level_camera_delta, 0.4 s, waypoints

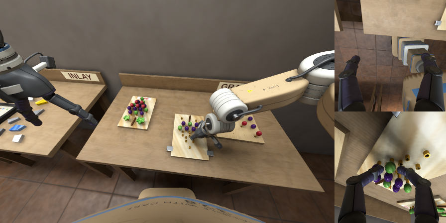R 157 504 294, -3 93 37, -87 16 -47, 27, tips 0 -22 145, 0 22 147. L -272 237 176, 0 100 0, 100 0 1, 126, tips 0 75 146, 0 -74 147. Base. Camera 558, 0 75 66, 100 0 0

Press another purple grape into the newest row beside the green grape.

R505485500501500499502t500500500i500500500 L500500499500500500500 B500500501
